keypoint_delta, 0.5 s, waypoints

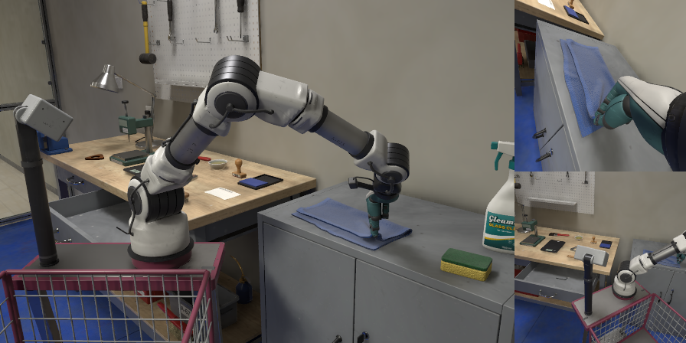R 283 470 1060, 0 100 0, 12 0 99, 0, tips 14 39 125, 17 52 126, 7 45 63, -10 43 56. Camera 684, -1 28 96, 100 3 0

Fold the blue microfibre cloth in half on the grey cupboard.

R496507497t504527488i505474487m500500500r500499501
